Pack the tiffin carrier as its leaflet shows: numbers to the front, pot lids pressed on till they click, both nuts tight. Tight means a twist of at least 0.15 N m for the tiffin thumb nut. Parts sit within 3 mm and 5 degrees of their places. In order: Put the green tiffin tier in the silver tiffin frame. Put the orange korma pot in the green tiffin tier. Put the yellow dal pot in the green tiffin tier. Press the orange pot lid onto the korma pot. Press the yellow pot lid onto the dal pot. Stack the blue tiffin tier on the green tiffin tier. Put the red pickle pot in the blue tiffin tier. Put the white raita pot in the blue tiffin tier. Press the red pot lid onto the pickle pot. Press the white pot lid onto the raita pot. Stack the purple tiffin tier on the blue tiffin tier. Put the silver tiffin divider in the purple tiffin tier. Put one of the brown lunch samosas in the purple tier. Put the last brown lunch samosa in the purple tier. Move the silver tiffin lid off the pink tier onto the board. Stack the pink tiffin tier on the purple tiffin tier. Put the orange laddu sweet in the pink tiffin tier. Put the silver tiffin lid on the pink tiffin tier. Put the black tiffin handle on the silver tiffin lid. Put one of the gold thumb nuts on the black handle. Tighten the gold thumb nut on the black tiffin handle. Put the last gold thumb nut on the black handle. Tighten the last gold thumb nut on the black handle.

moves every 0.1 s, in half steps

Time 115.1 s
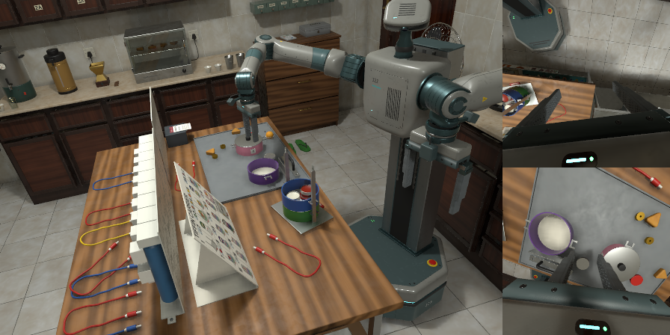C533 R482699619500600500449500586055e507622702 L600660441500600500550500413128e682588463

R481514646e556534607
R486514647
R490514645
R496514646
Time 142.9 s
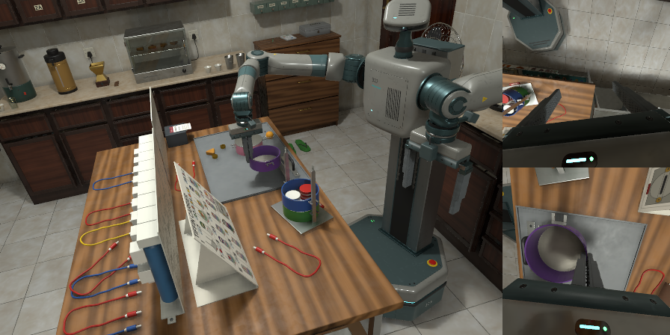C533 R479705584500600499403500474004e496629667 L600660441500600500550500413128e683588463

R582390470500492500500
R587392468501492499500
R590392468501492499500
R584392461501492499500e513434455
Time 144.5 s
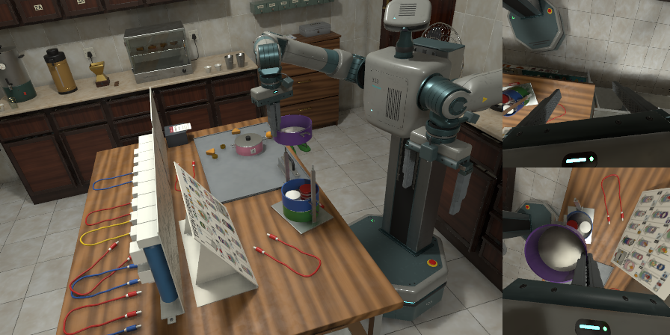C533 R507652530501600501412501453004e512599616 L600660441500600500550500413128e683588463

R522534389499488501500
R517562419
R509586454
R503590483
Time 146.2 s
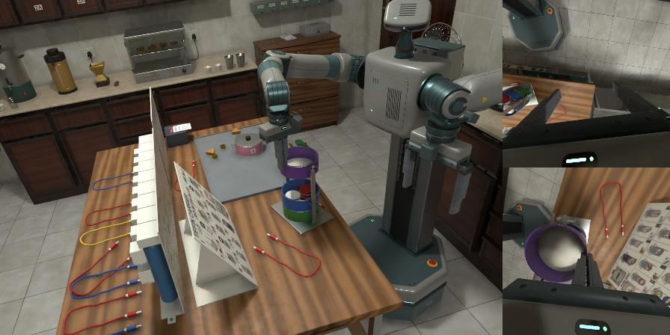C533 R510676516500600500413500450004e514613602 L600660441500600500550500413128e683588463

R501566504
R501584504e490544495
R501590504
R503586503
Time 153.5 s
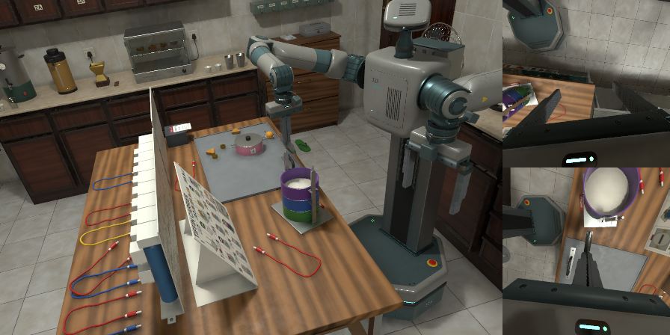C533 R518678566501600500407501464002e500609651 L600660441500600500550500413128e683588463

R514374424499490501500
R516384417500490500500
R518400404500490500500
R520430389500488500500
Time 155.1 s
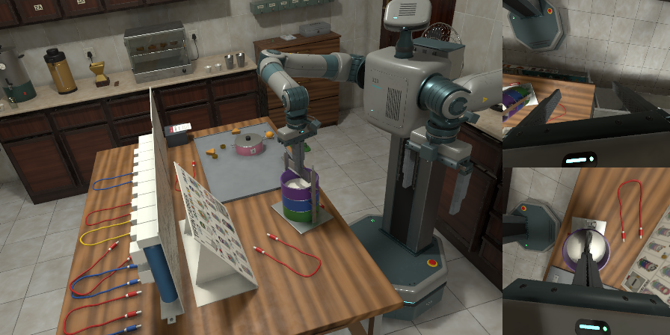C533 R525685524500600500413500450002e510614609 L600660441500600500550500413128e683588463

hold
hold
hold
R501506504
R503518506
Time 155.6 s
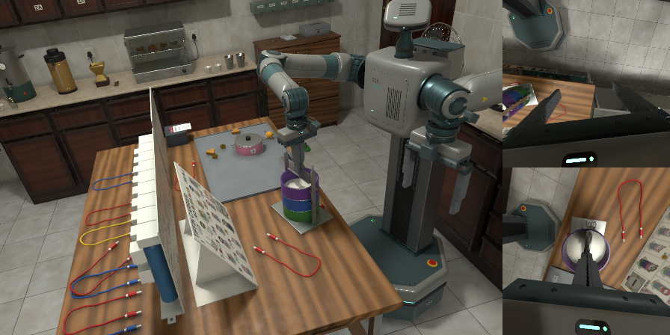C533 R525686524500600500413500450002e510614608 L600660441500600500550500413128e683588463

R503536506500498500500
R503548506
R501556504
R500556503e496530493
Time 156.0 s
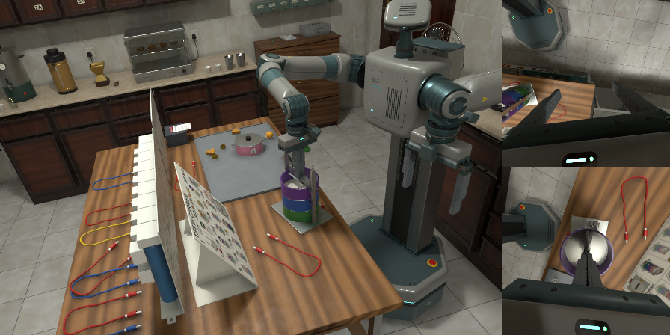C533 R525691525500600500414500449002e509618608 L600660441500600500550500413128e683588463

R500548503
R501536501
R503520503
hold
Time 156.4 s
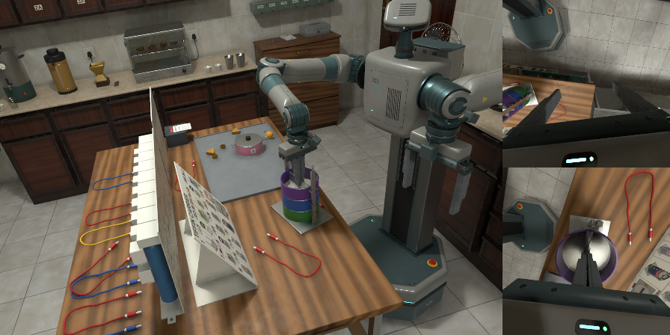C533 R525699525500600500414500449002e508621608 L600660441500600500550500413128e683588463

hold
hold
hold
R500498503500500500540
R500498503500500500540
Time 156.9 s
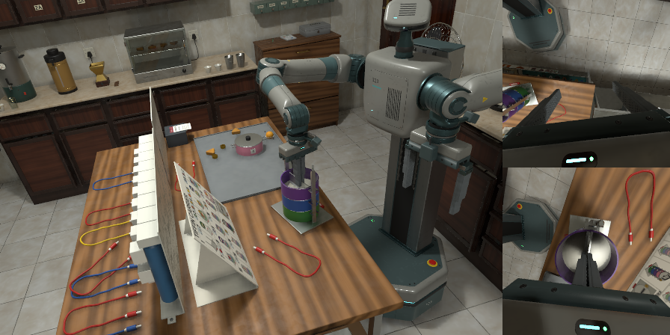C533 R525700525500600500414500449002e508621608 L600660441500600500550500413128e683588463

R500498503500500500540
R501498504500500500519
hold
hold
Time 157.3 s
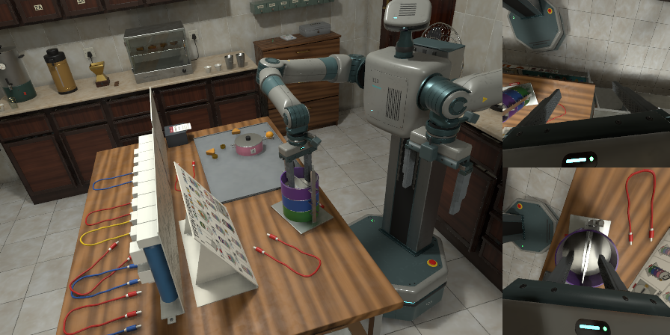C533 R525700525500600501414500449060e508621608 L600660441500600500550500413128e683588463

R501482501
R499454501
R489422494
R471396486
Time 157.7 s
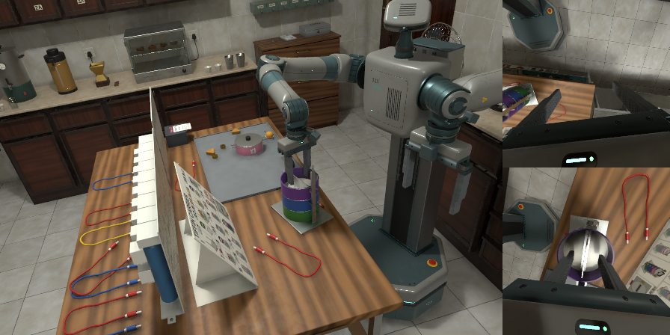C533 R524693524500600500414500449060e509619608 L600660441500600500550500413128e683588463

R443402482
R410432488
R391464514
R386486554499498501500
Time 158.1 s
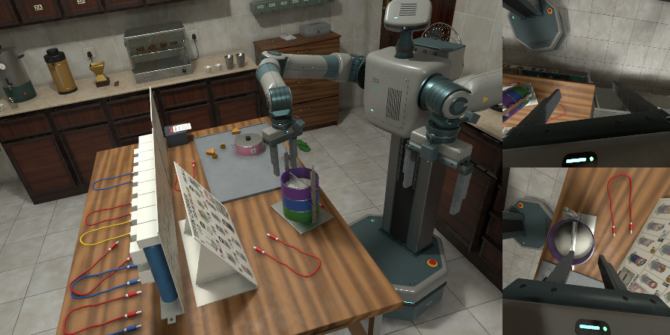C533 R510682523501600501414501449060e510615607 L600660441500600500550500413128e682588463

R393494591
R407496617499498501500e457500606
R416498627e459502612
R422500630500498500500e465502615
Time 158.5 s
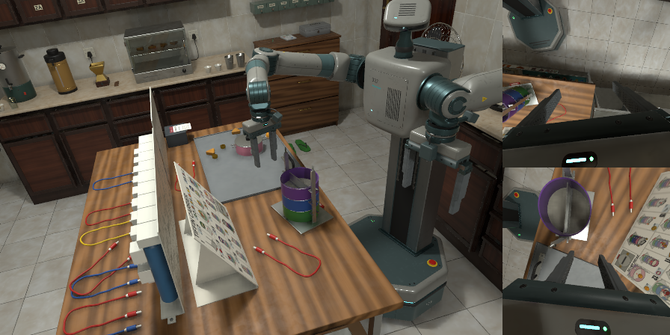C533 R494682540500600500414500448060e503615623 L600660441500600500550500413128e683588463

R422506630500496500500
R422510630
R423516632
R423522632501498499500
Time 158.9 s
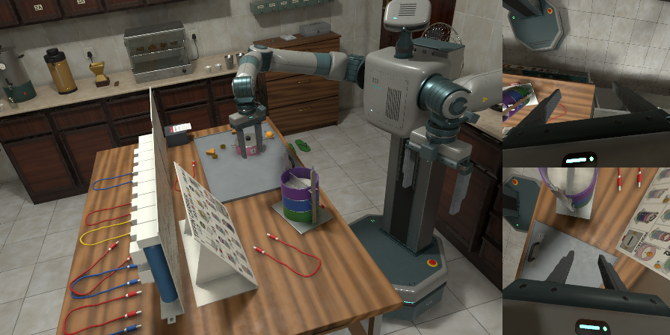C533 R482684560500600499415500447060e499617643 L600660441500600500550500413128e683588463

R426528632
R425532630500498500500
R425536627501498501500e497526596
R425540627501496501500e500526591
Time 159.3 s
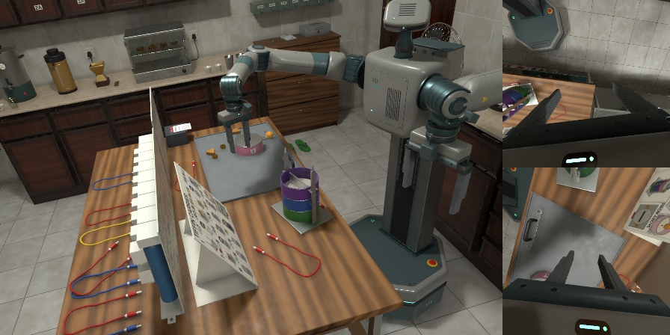C533 R469689581500600500416500446060e497621660 L600660441500600500550500413128e683588462

R426544626e503528585
R425544627e504532581
R427544628500498500500e506536577
R426542626e509532571
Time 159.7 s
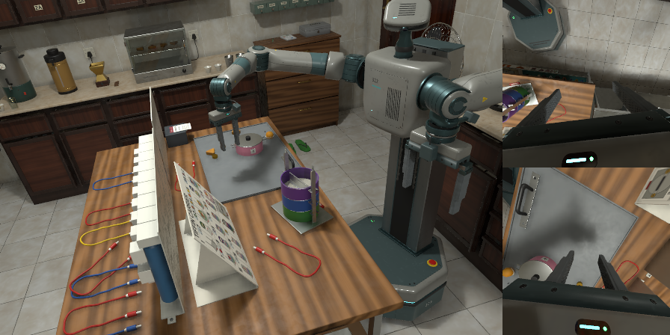C533 R457696601500600500417500444060e497626675 L600660441500600500550500413128e683588462

R426544626500498500500e509530563
R426544626
R426544626501496501500
R426544626
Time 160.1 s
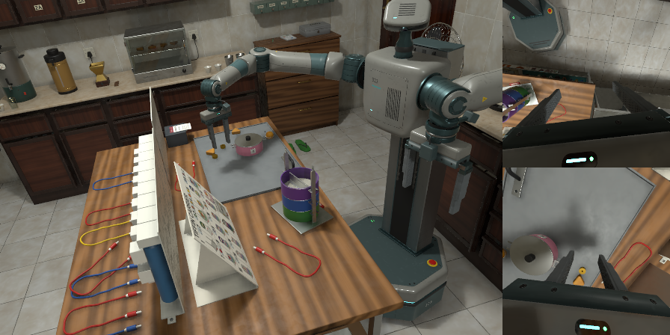C533 R445704620501600500418500443060e499631685 L600660441500600500550500413128e683588462

R426544626
R426544626501498501500
R429544623
R434546614501498501500
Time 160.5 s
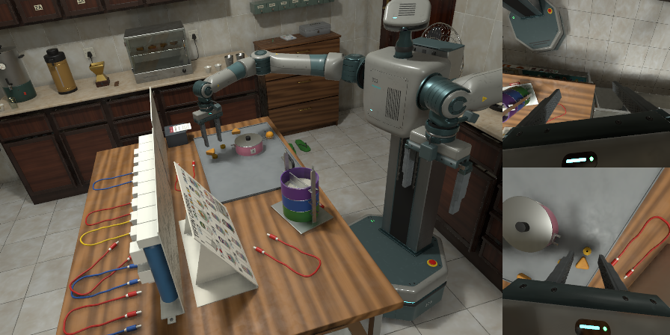C533 R433711640501600500419501442060e500636691 L600660441500600500550500413128e683588462

R446546594
R462542568500498503500
R479532542
hold
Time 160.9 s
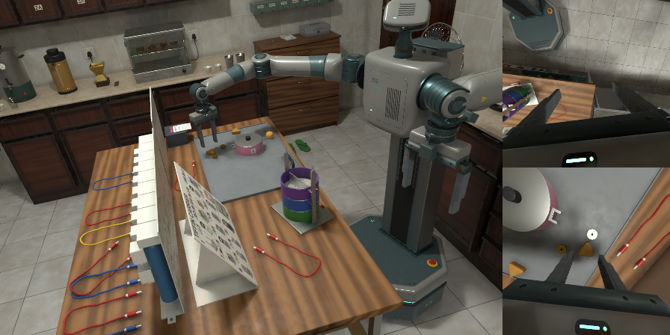C533 R427717650500600500419500441060e501640692 L600660441500600500550500413128e683588462

hold
hold
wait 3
R501498499
R503498497
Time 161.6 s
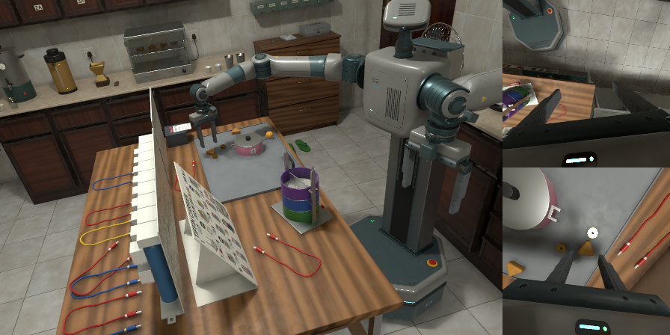C533 R426718651500600500419500441060e501641692 L600660441500600500550500413128e683588462

hold
hold
hold
hold
R503514500
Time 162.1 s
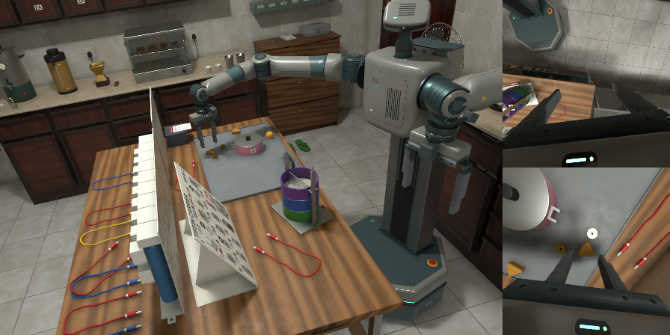C533 R426718651500600500419500441060e501641692 L600660441500600500550500413128e683588462

R503532500
R503548500
R501554501e494522481 Le492498500
R501550501
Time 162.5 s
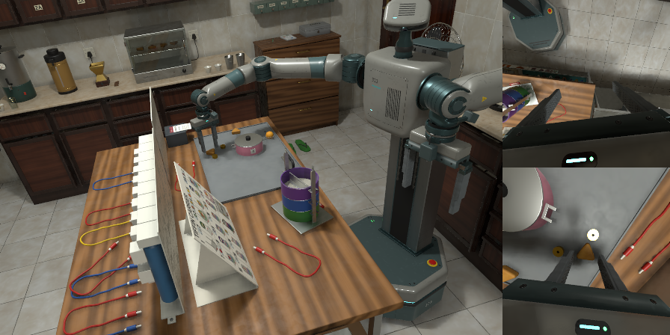C533 R426726651500600500419500441060e500643692 L600660441500600500550500413128e683588462

R501538501
R503522500
hold
hold
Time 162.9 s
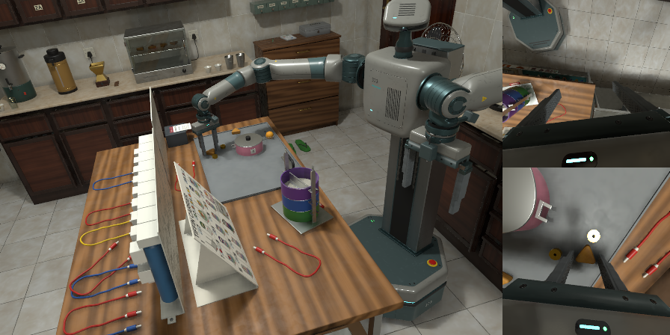C533 R426730651500600500419500441060e500645691 L600660441500600500550500413128e683588463

hold
hold
R501498501500500500485
hold
hold
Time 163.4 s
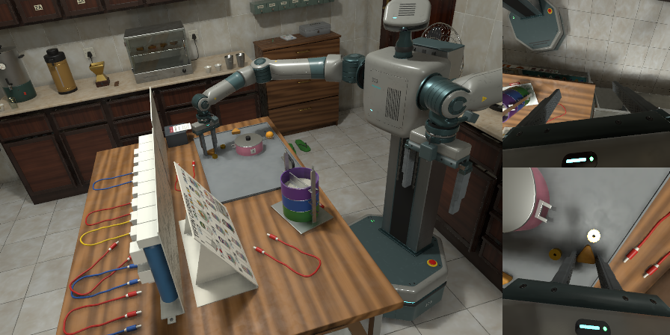C533 R426730651500600500419500441048e500645691 L600660441500600500550500413128e683588463

hold
R503494500
R504476499500502500500
R507452493500504500500
R517424474500510500500
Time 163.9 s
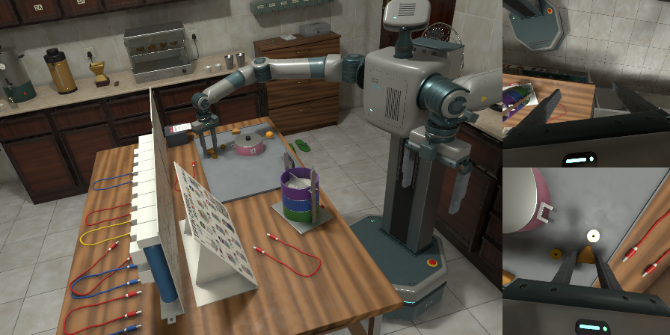C533 R427728650500600500419500442047e500644691 L600660441500600500550500413128e683588463

R530406450500518500500
R547406421500526500500
R559414402500532500500
R568430388500538500500
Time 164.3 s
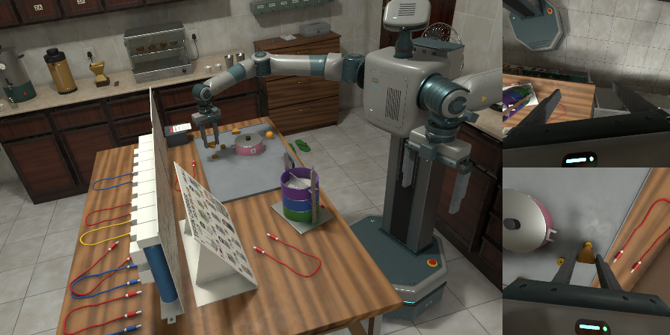C533 R431715642499600500413500450047e501637691 L600660441500600500550500413128e683588463

R571440382499540499500e487460457
R572448378500542497500e489464450
R574450377499542499500
R574452377499544499500
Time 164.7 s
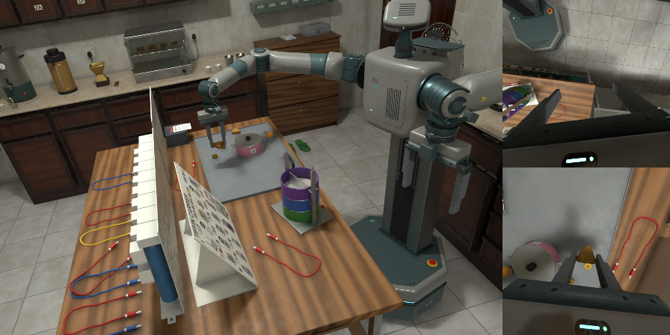C533 R443705621500600500404500473047e499631685 L600660441500600500550500413128e682588463

R574452377500544500500
R574452377500544500500
R574452377499542499500
R572452375499542499500e492466412
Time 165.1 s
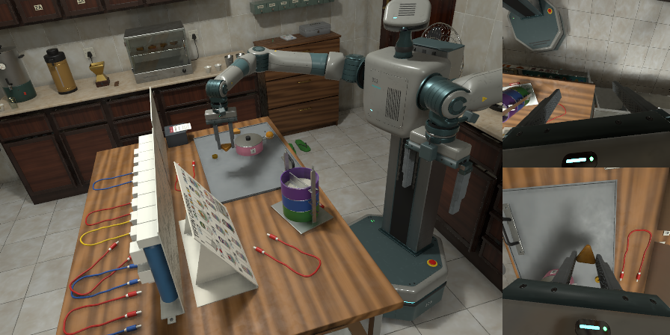C533 R455697601499600500400499497047e497627675 L600660441500600500550500413128e683588463

R574452377499542499500e495462406
R574452377500544500500
R574452377500544500500
R575456378500544500500
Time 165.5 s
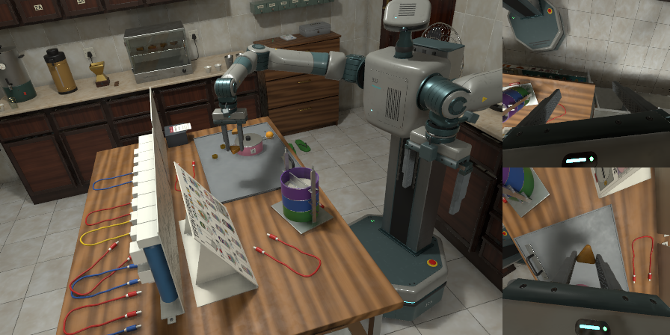C533 R466690580500600500402500521047e497620660 L600660441500600500550500413128e683588463

R578460378499544499500
R586472384499544499500
R596484389499544499500
R603492393499544501500e519478403
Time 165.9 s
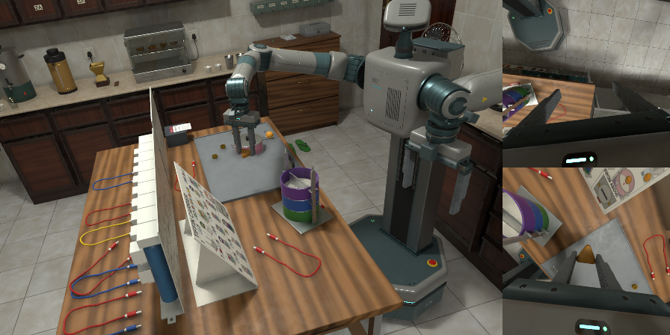C533 R480685561500600500410500544047e499616644 L600660441500600500550500413128e683588463

R606496393499544501500e523478402
R607498395500544500500e528480398
R607498395500544500500
R608500396500544500500
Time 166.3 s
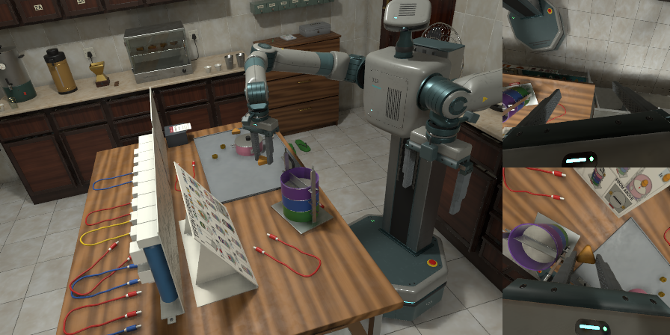C533 R496685543500600501424499565047e503612628 L600660441500600500550500413128e683588463

R607500398499544499500
R603504402497542500500
R592508411497538500500
R572514433499530501500
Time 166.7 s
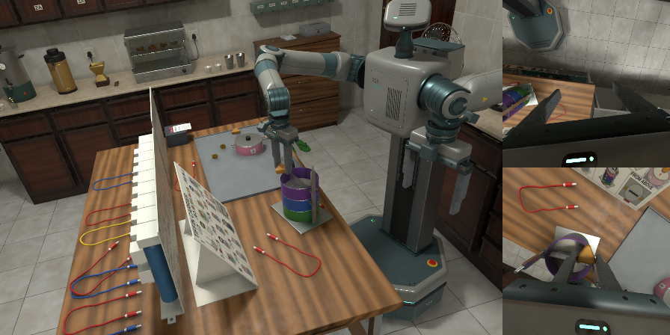C533 R511685529500600500439500579047e509611612 L600660441500600500550500413128e682588463

R548518455500520500500
R528516477
R512508492499506499500
R504502499
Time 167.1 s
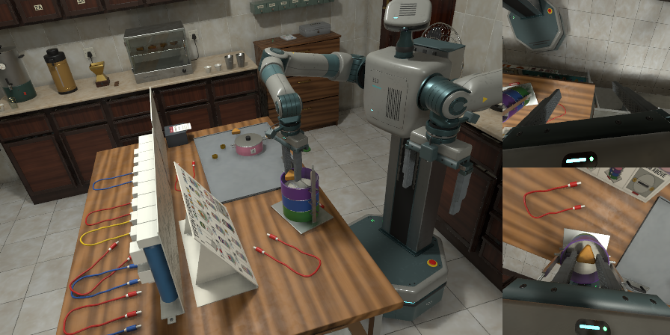C533 R519688521500600501449499586047e512612606 L600660441500600500550500413128e682588463

hold
hold
hold
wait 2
R500498506
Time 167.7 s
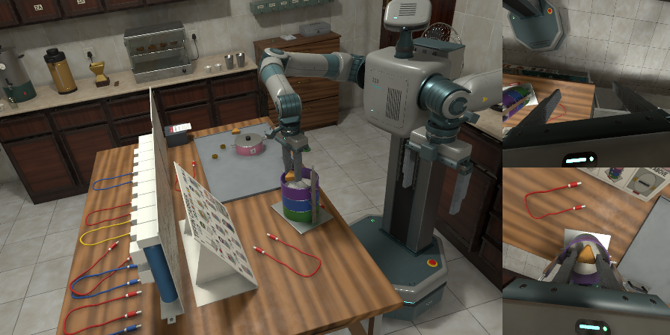C533 R519689521500600500449500586047e512612606 L600660441500600500550500413128e683588463

R501498507
hold
hold
hold
